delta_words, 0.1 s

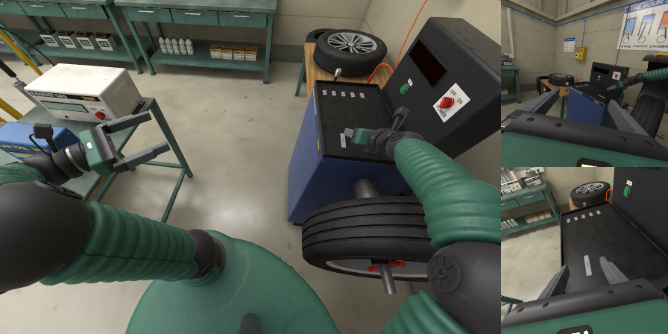R 396 481 475, 15 61 78, 98 0 -19, 70. L -245 332 334, 80 7 59, 59 9 -81, 110. Base. Camera 1489, 0 83 56, 100 0 0

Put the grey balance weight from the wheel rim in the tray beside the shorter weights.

R left 1 up 6 near 10 tipaway 0 L right 0 tipaway 0 B500500500
